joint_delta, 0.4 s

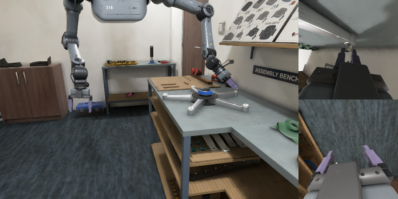R joints -42 12 -4 111 2 -68 21, 172 -294 -11, 4 -11 -99, -21 -97 10, 94. L joints -1 77 -69 88 26 -34 -72, 326 640 61, 59 46 -67, -62 79 -1, 22. Torso joints 542. Base. Camera 1268 -228 363, -91 29 -30, 31 95 -3

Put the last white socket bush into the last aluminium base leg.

R499500501501500499500500 L495500459393556779376478 B500500500
